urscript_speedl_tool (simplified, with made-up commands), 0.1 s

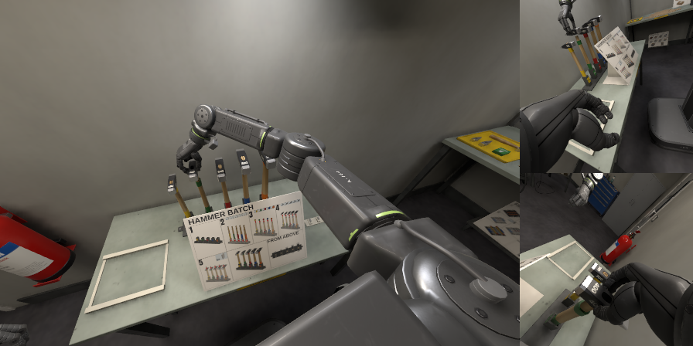R -235 416 445, 0 100 0, -96 0 -29, 21, tips 13 22 104, 20 55 105, 5 55 105, -8 36 47, -19 36 42. L -521 526 -11, 31 92 -23, -50 -4 -86, 23, tips 13 -21 105, 20 -58 105, 5 -57 105, -8 -34 55, -18 -33 49. Base. Head -25 44. Camera 761, 0 70 72, 100 0 0

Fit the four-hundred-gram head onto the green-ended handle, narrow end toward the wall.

right: speedl(in_tool([0.017, -0.014, 0.010, -0.05, 0.04, 0.00]), a=5)
right: rq_move(236)
right: set_thumb([0.000, 0.000, 0.000])
right: set_index([0.000, 0.000, 0.000])
right: set_middle([0.000, 0.000, 0.000])
right: set_ring([0.000, 0.000, 0.000])
right: set_little([0.000, 0.000, 0.000])
left: speedl(in_tool([0.000, 0.000, 0.000, 0.00, 0.00, 0.00]), a=5)
left: rq_move(181)
left: set_thumb([0.000, 0.000, 0.000])
left: set_index([0.000, 0.000, 0.000])
left: set_middle([0.000, 0.000, 0.000])
left: set_ring([0.000, 0.000, 0.000])
left: set_little([0.000, 0.000, 0.000])
set_base([0.000, 0.000, 0.00])
set_head([0.00, 0.00])
